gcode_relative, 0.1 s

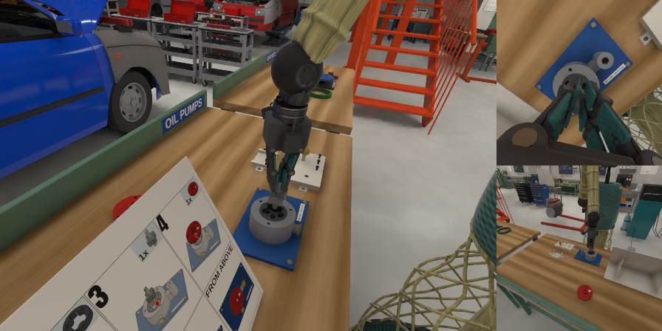R 611 -51 142, 0 0 -100, -96 -28 0, 11. Base. Camera 633 423 477, 8 -83 -55, -99 -14 8

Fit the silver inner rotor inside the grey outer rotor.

G91 G1 X0.0 Y0.0 Z0.0 A0.0 B0.0 C0.0 S0.4
